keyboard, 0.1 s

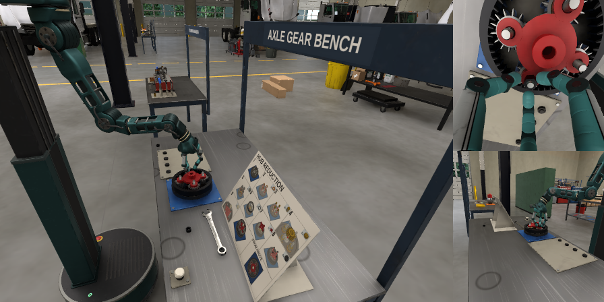R -163 614 942, 0 100 0, -98 0 -19, 27, tips 0 -21 152, 19 11 152, -19 11 152. Base. Camera 708, 1 49 87, 100 -2 0

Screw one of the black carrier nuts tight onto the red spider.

> q10
